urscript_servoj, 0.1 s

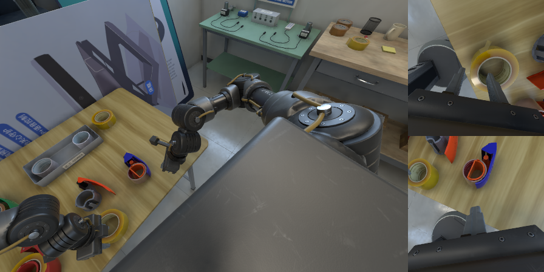R joints 56 38 -82 128 -64 -47 -66, 417 -125 149, 36 36 -86, 71 -71 0, 0. L joints 75 24 -116 117 -66 -28 67, 371 177 78, 3 0 -100, 92 -39 3, 46. Torso joints 811. Base. Camera 103 -49 756, 42 -39 -82, -69 -73 0
servoj([0.9692, 0.6693, -1.4322, 2.2339, -1.1162, -0.8229, -1.1536]) # right
rq_move(255) # right
servoj([1.3164, 0.4251, -2.0295, 2.0345, -1.1485, -0.4806, 1.1614]) # left
rq_move(149) # left
set_torso([0.811])
set_base([0.000, 0.000, 0.0000])

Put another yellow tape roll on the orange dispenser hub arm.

servoj([0.9689, 0.6695, -1.4321, 2.2336, -1.1157, -0.8229, -1.1544]) # right
rq_move(254) # right
servoj([1.2830, 0.4291, -2.0336, 1.9800, -1.1237, -0.4672, 1.1021]) # left
set_base([0.000, 0.000, -0.0004])
